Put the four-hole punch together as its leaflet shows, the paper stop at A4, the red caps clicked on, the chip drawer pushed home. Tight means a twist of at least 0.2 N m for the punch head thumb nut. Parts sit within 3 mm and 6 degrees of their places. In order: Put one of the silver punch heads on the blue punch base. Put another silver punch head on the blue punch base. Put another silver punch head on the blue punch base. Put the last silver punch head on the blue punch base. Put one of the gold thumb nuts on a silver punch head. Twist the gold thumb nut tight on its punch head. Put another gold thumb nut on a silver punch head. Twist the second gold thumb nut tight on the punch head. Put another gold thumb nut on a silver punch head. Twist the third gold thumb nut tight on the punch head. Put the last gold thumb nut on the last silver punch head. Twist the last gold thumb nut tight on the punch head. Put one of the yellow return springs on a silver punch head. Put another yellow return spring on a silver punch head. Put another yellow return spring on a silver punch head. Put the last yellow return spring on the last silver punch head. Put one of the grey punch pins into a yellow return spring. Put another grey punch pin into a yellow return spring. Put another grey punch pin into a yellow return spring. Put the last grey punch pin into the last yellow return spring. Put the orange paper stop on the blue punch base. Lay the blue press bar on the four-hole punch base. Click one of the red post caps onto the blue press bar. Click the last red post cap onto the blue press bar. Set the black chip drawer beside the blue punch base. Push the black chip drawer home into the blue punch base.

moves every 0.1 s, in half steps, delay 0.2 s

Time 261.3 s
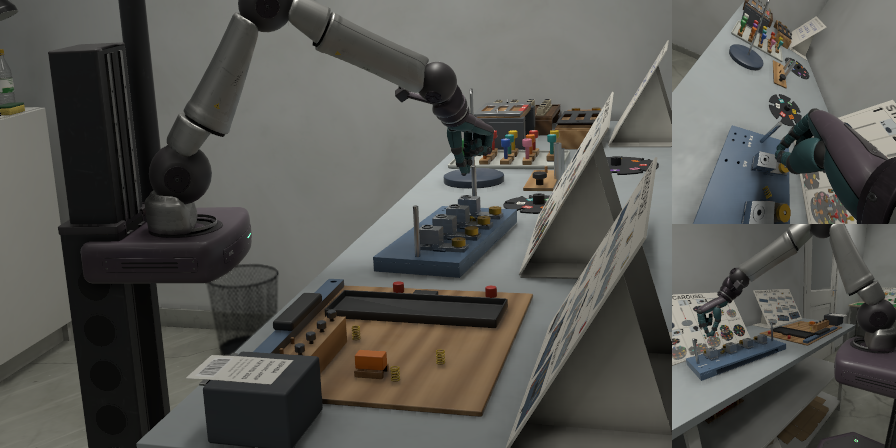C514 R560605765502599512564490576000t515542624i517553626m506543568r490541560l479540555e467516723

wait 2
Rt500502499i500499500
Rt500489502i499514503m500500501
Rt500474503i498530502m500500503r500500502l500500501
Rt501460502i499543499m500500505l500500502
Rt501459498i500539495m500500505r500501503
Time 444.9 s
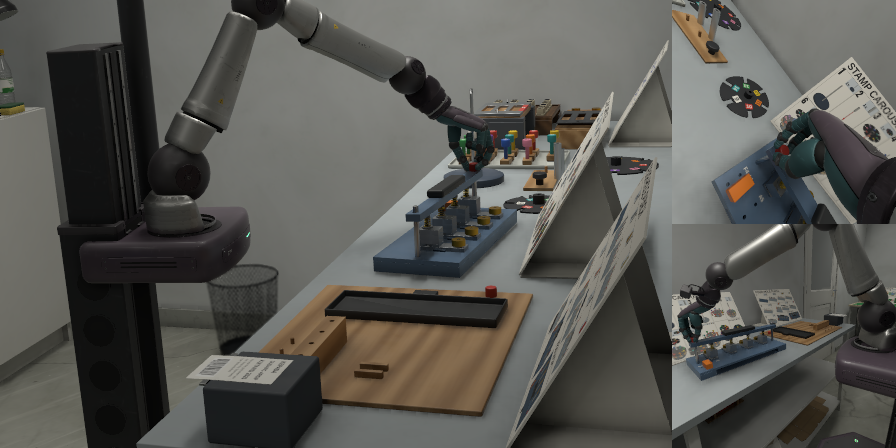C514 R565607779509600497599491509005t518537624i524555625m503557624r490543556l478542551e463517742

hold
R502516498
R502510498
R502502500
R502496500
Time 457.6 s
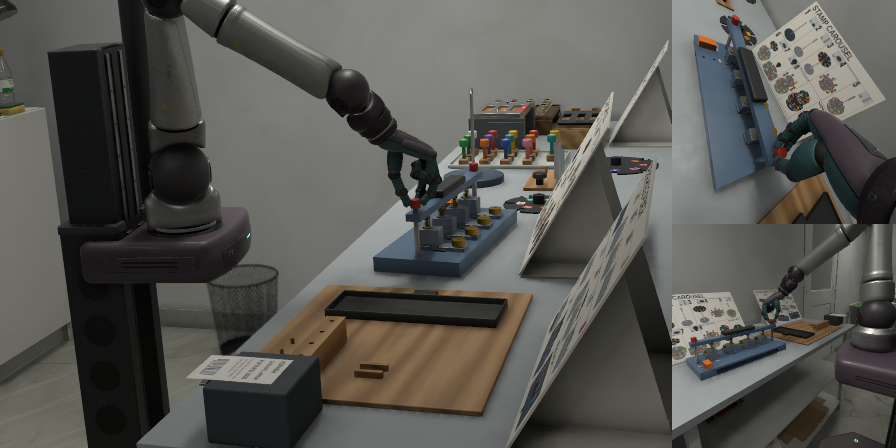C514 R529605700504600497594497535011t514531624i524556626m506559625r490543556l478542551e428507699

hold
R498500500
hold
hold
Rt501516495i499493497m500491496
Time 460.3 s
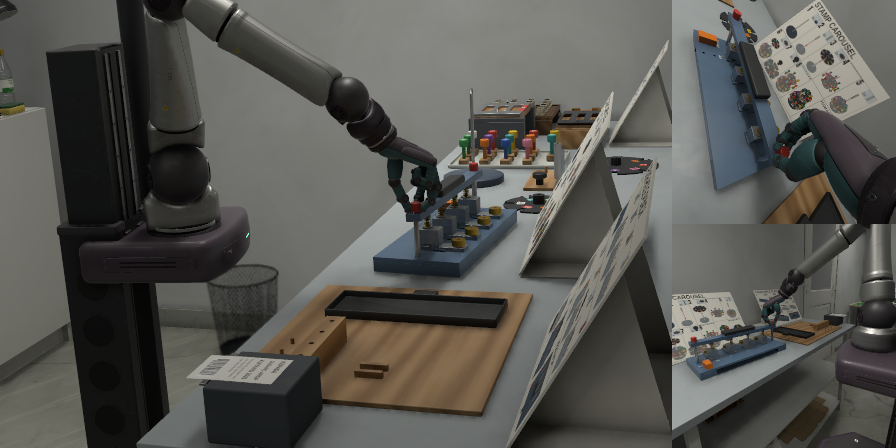C514 R529608700505600496594496534006t516534623i525550624m505558624r490543556l478542551e430507696

hold
R498526500
R498516500
R498508500
R498500500
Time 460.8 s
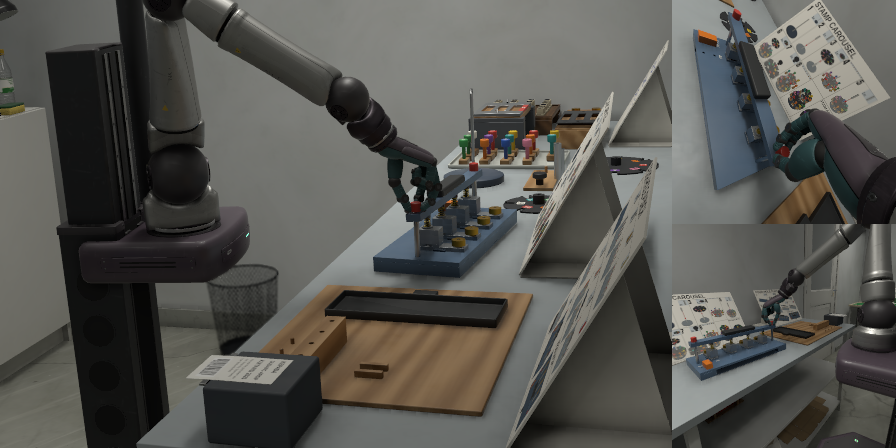C514 R529608700505600496594497534005t516534623i525550624m505558624r490543556l478542551e430507696

R498498500
R498500500
hold
hold
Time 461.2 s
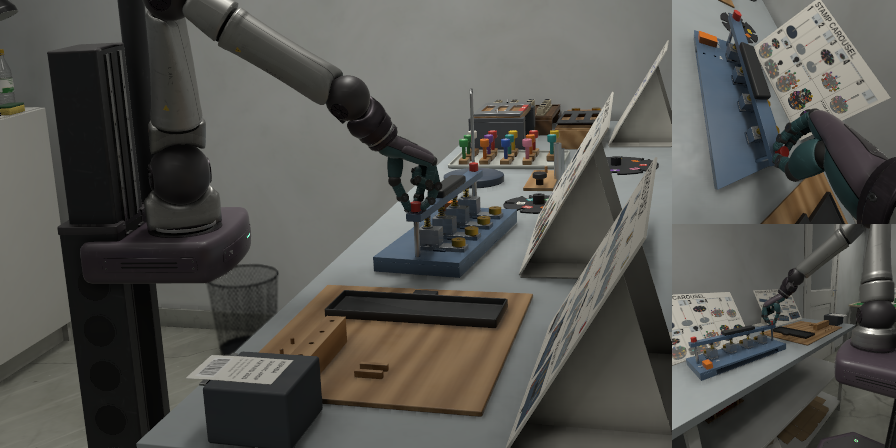C514 R529607700504600497594497535006t517534623i525551624m505558625r490543556l478542551e429507697

Rt500514496i498495498m500493497
Rt500499500i500499500m500499500
Rt500498500i500502500m500502500
Rt500497500i500504500m500504500
Rt500493500i501512500m500509500r500499502l500499501
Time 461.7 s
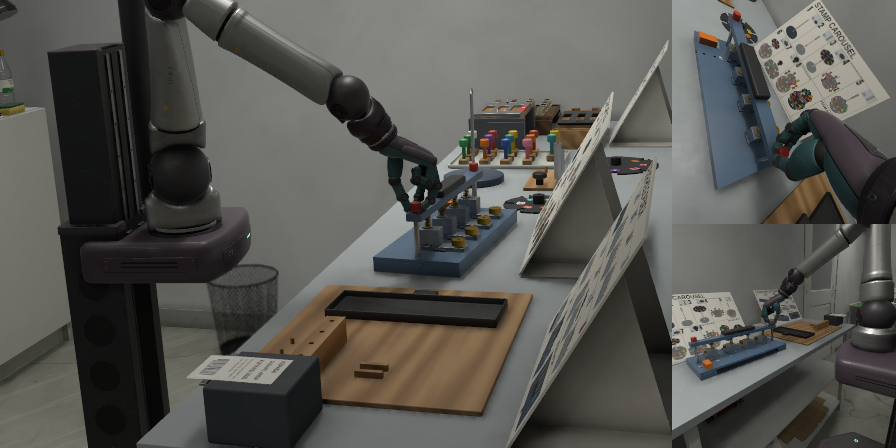C514 R529607700505600497594497535007t517533624i525552624m505559625r490543556l478542551e429507697

Rt499492500i500516500m500509500r500497503l501498505
Ri499512501m501505501r500498506l500499503
Rt499499501i498505501r500499504l501499505
Rt499502501i499500501m501499500l501499504
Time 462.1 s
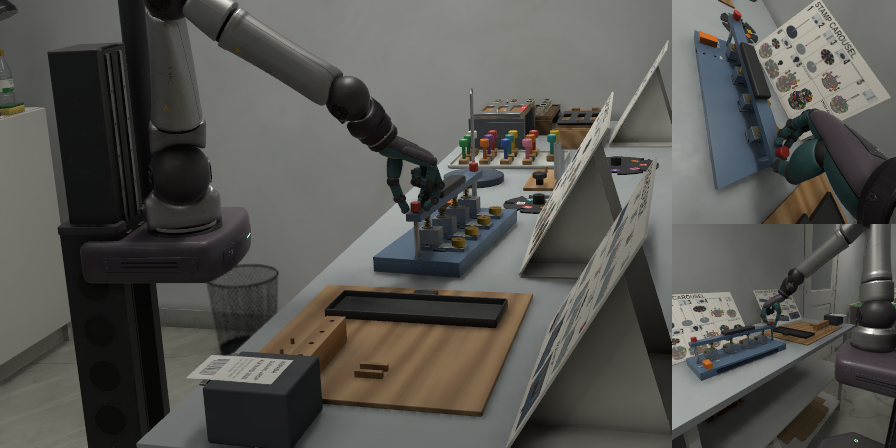C514 R529607700504600497594497535024t516526624i526563624m505567625r490541557l478541553e429507697

Rr500500502
Rr500500502l500499502
Ri499500500r500500502l500500502
R498494500r500500502
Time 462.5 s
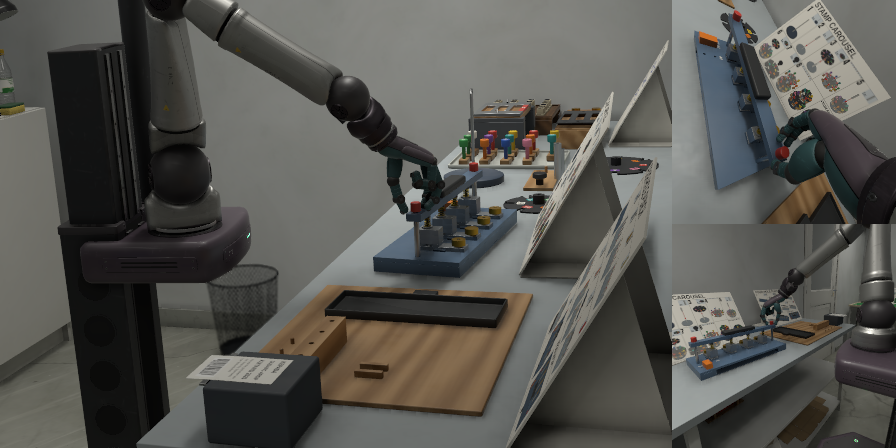C514 R529607700504600497594497535027t515526625i524567625m507568625r490540562l479539558e429507697

R498484500r500500502
R500472500r500500502
R502464500
R502466500i501500500
hold
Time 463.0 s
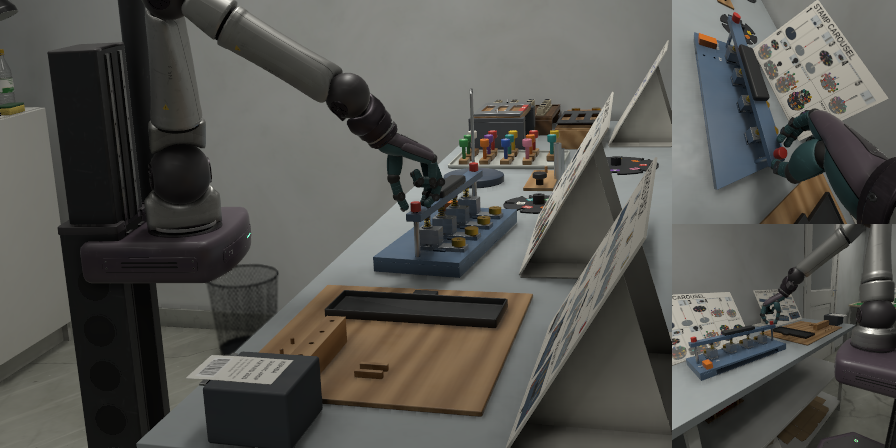C514 R529605700504600497594497535027t515526625i523567625m507567625r490540565l479539560e428507698

hold
hold
hold
Rt504502500i500504501m500501500
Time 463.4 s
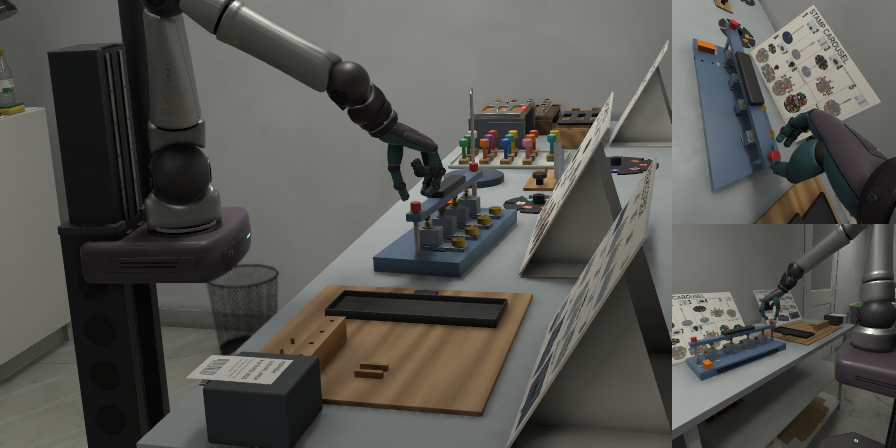C514 R529601700504600497594497535027t515526625i524567625m507567625r490540566l479539560e427506701

Rt528515497i501523500m500513504r500499505l500500501
Rt547534485i503552490m500542503r498509535l499500516
Rt545551468i502558480m498570487r494552554l492522540
Rt519558457i501546477m498565476r492596530l482565535
Rt495547462i500526481m498538479r495588500l481580508
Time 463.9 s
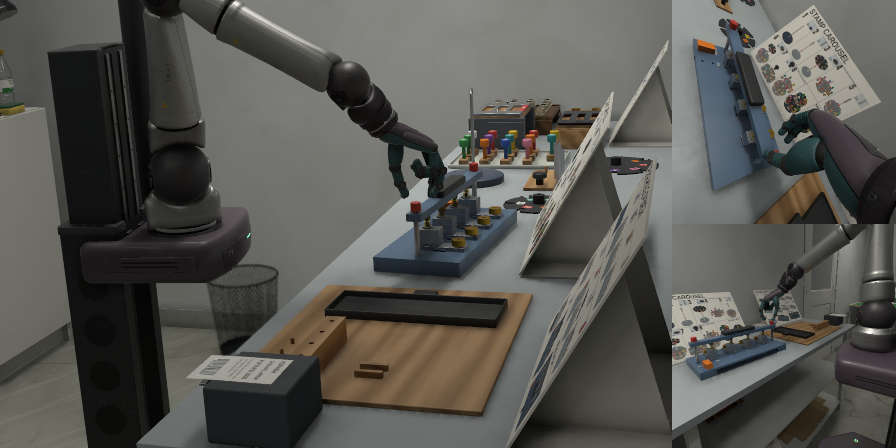C514 R529601700504600497594497535034t544540622i525593625m507584630r490538577l478538564e427506701

Rt489526478i500512489l487554489
Rt491510492i500506493m499507493l497523484
Rt494503500r499509491l501508493
R500492500500504498500l501506495
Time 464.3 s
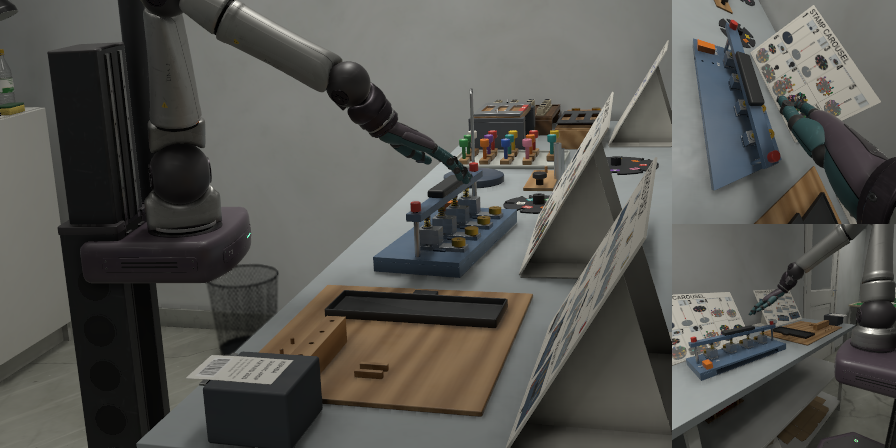C514 R529601700504600497594497535029t562601575i527641600m505648607r483635607l459615593e427506701

R502482502501510494500l501502498
R503476505501520484500t499501500r500502498l500501499
R507478507503534474500t501500499l500499500
R513484509503548464500t499501499l500499500
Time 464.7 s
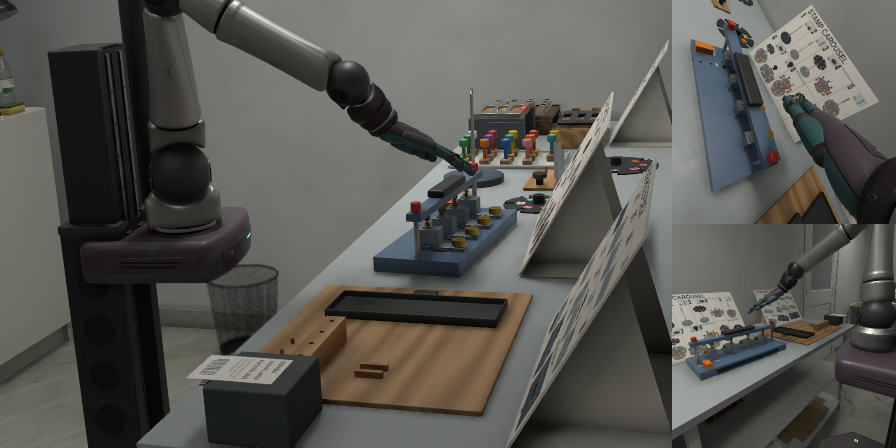C514 R530600700505600497594496533030t556603575i527643596m504653603r482644598l460623585e427506702

R514496509505560456500t497501500l500500499
R513514505503566456500t501500500e484514431
R510540502505564458500t501500500e519534367
R511560504504556460500t501500500e572554341
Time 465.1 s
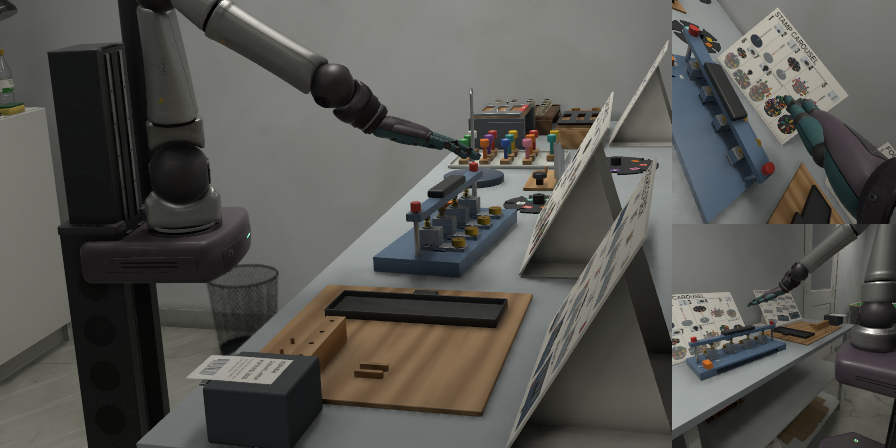C514 R533597702523597496597478510029t555604574i527643596m504653602r482645597l460621586e422504710

R511582508505540468500e615568350
R507598507502526478500t499500500e633578372
R503594505e617574406
R499576504499506496500e587564434
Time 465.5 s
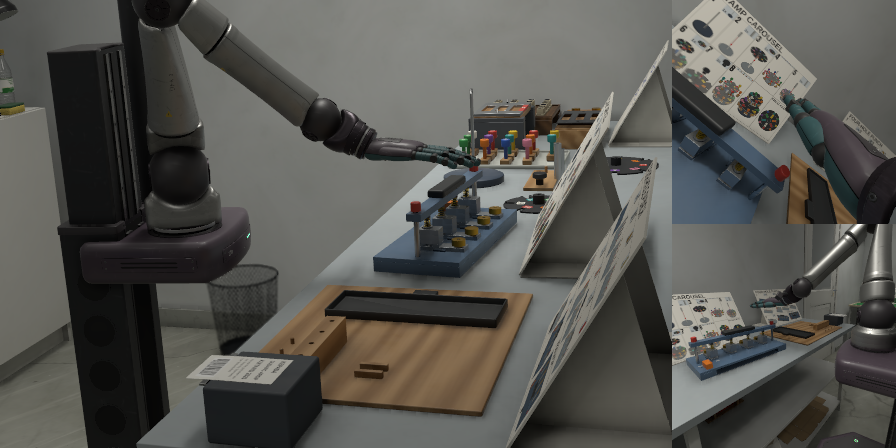C514 R535605702541590488587457477030t556604574i527643596m504653602r482645597l460622585e429511687

R500548502
R498526500
R498512498
R498506500
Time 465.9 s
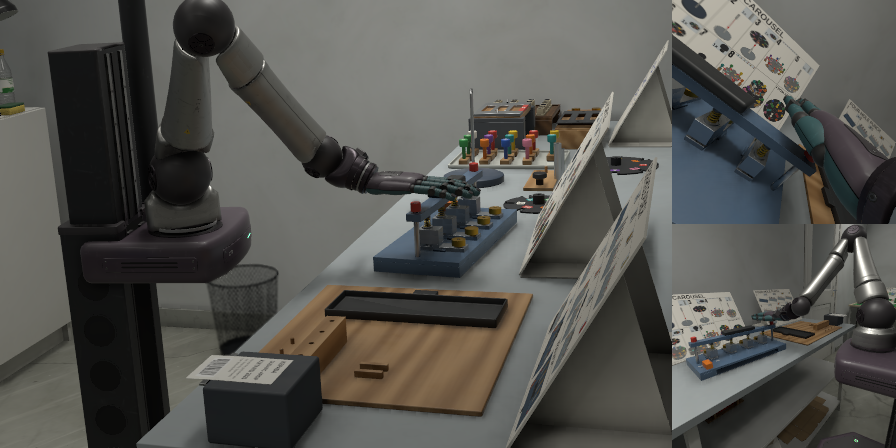C514 R536619703545588486584453472030t555604574i527643596m504653602r482645597l460622585e445522673

hold
hold
hold
R498506500
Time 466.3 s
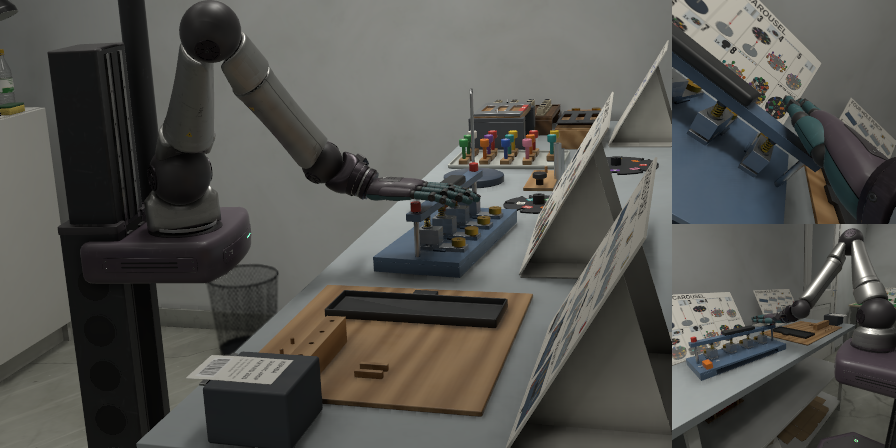C514 R536621703545588486584453472030t555604574i527643596m504653602r482645597l460622585e447524672

R496514497
R496522499
R498528500
R498530502
R498536500
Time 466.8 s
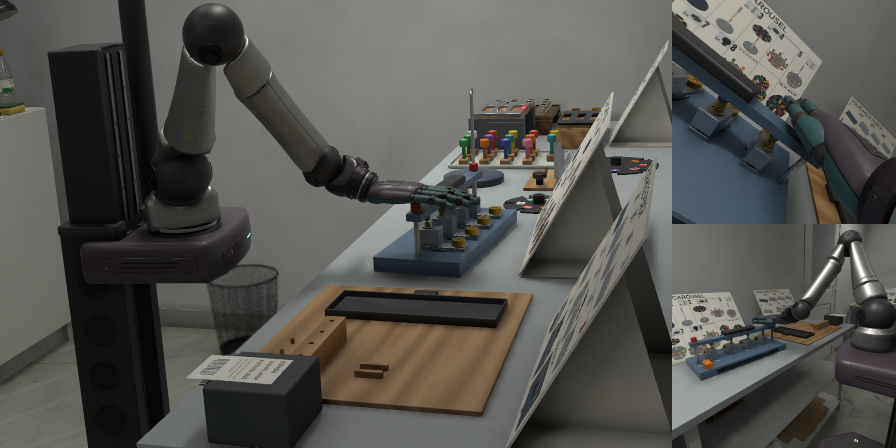C514 R536623703545588485584453472030t555604574i527643596m504653602r482645597l460622585e449525671

R498544500
R498550500
R498550500
R504502499500500500500
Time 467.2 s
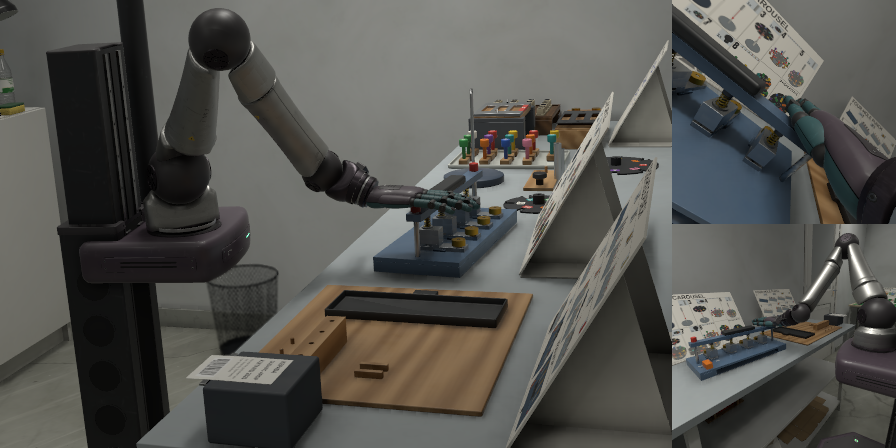C514 R536624703545588484584452473030t555604574i527643596m504653602r482645597l460622585e452527670

R504502499500500500500
hold
hold
hold
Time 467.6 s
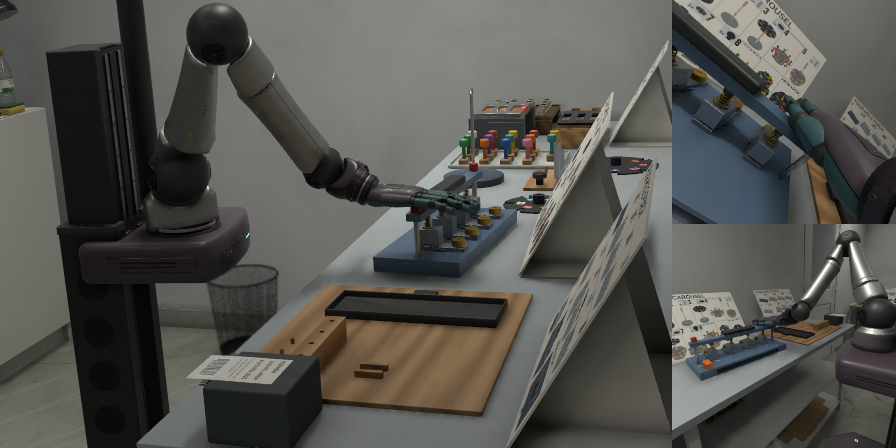C514 R536624703542589483585455474030t555604574i527643596m504653602r482645597l460622585e451525672

hold
R502504500
R500502500
R498500500e502504492
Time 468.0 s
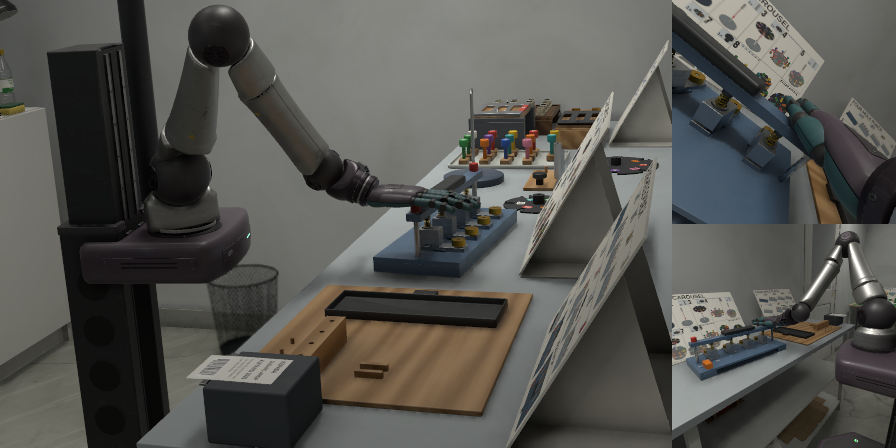C514 R536624702544588483584453473030t555604574i527643596m504653602r482645597l460622585e451526671

Re499502494
R498498500
hold
hold
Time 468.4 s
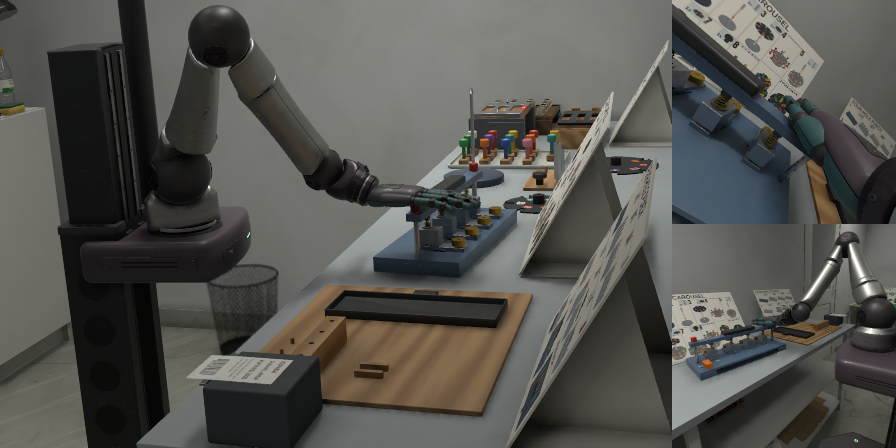C514 R536624702544588483584453473030t555604574i527643596m504653602r482645597l460622585e451526671

R498496502
R498492502
R498484502
R498478500
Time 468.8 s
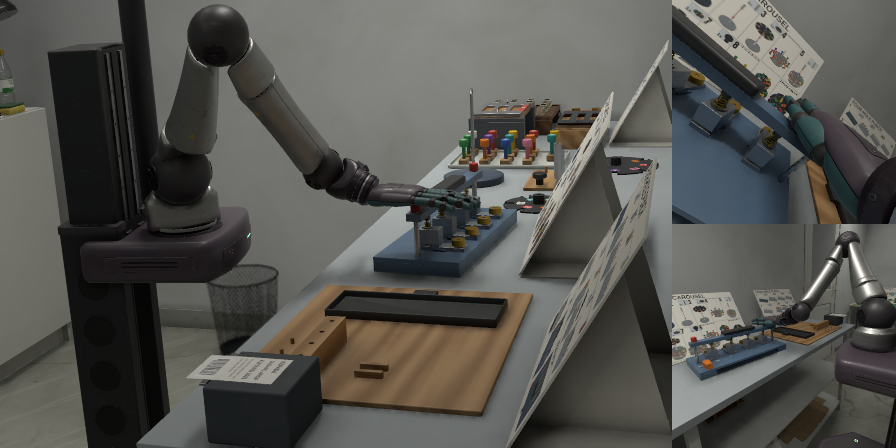C514 R536624703544588484584453473030t555604574i527643596m504653602r482645597l460622585e450525671

R498476500
R498478500
R498484500
hold
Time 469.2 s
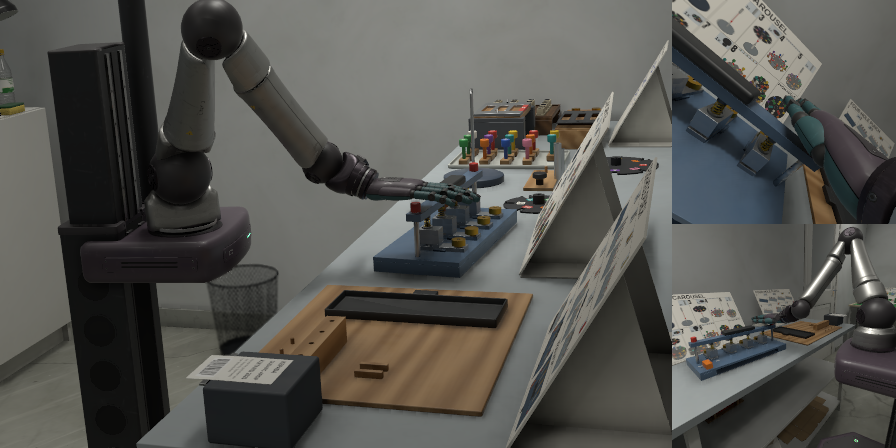C514 R536620703544588484584453473030t555604574i527643596m504653602r482645597l460622585e448523673

hold
hold
R498482500
R499466496
R497450487e446464534
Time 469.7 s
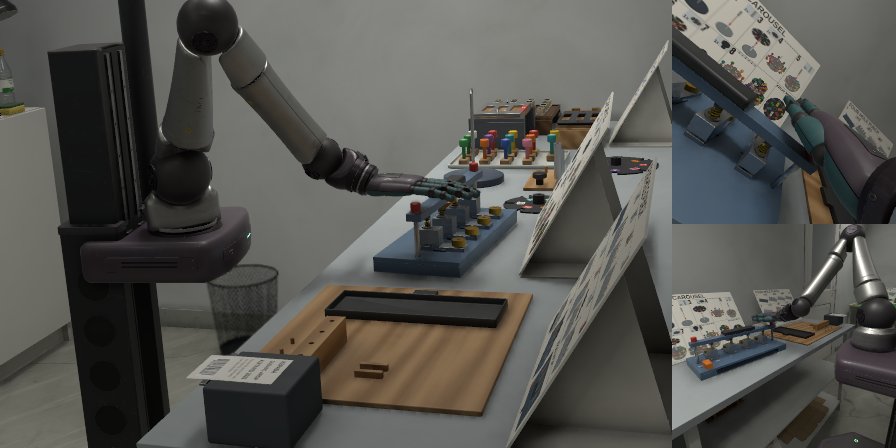C514 R536619703544588484584453473030t555604574i527643596m504653602r482645597l460622585e446521675

R496448481
R496462481
hold
hold
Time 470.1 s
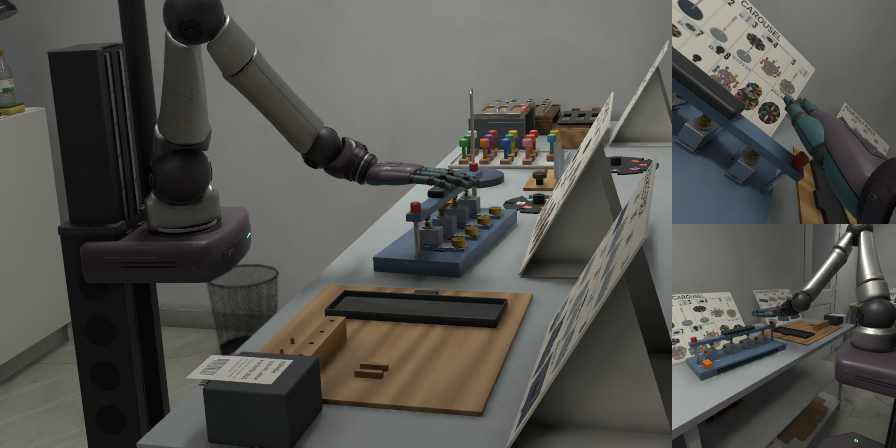C514 R536613701544588484584453473030t555604574i527643596m504653602r482645597l460622585e439516679

hold
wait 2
Rt510493504i500495506m501498502r500498502
Rt523468520i499485516m501488511r501479516l500493507
Rt514438538i498476521m502473518r504428519l506458519
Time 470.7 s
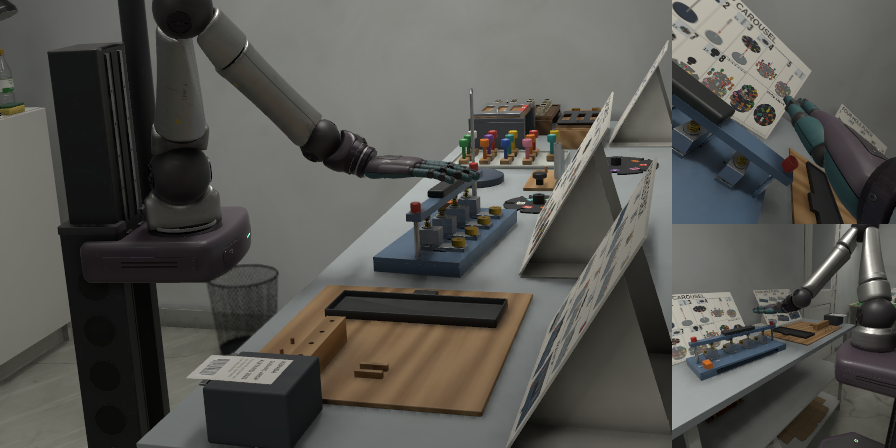C514 R536610700544588484584453473030t555604574i527643596m504653602r482645597l460622585e436514682

Rt480415545i497469521m502463518r507402484l516424501
Rt442414530i498478513m501470512r506425455l517430471
Rt444439512i499487506m500480505r503469451l506460461
Rt451439501i500495502r501495476l506491474
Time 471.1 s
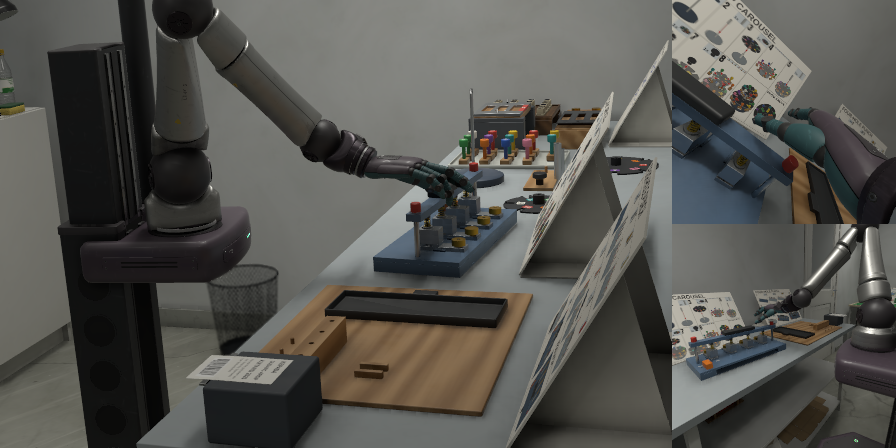C514 R536610700544588484584453473059t572549611i525619618m506626621r486571615l473579603e436514681

Rt465437491m500496500l504500489
R482520500t470434487
Rt473433484r500500499l501500497
Rt477432481
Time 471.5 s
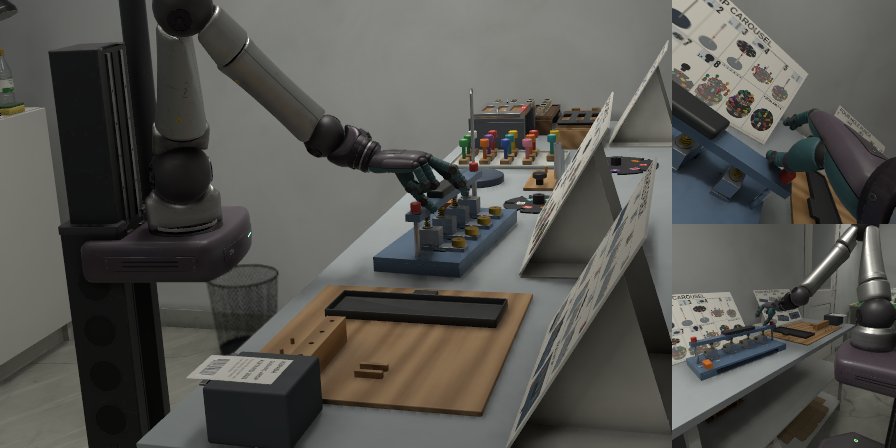C514 R538607700546587484583452472057t525534626i524605625m506606625r490540567l478539563e435513683

Rt480432481
Rt480431480
Rt482431479
hold
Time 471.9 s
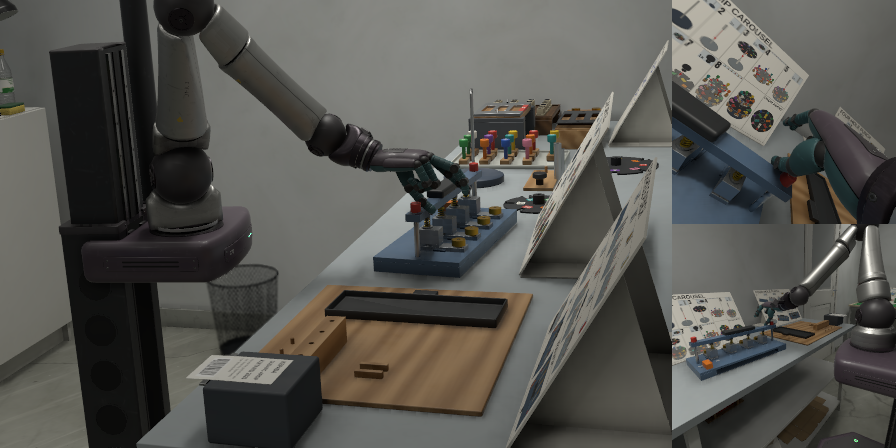C514 R539607700546587483583451473061t516530626i524605625m506606625r490540566l479539560e435513683

Rt483432478
Rt485432478
Rt487432478
Rt488432478
Rt489433479
Rt490434479
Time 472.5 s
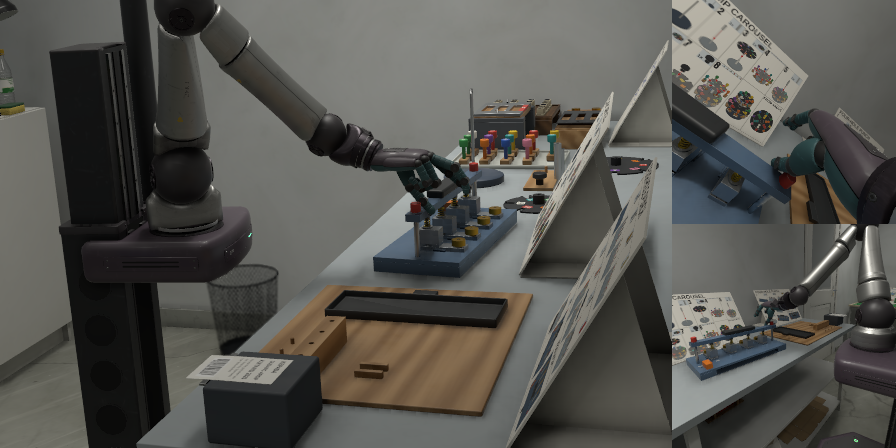C514 R539607700546587483583451473063t515528627i524605625m506606625r490540566l479539560e435513683

Rt490433479
Rt491433479
Rt492434479
Rt492433479
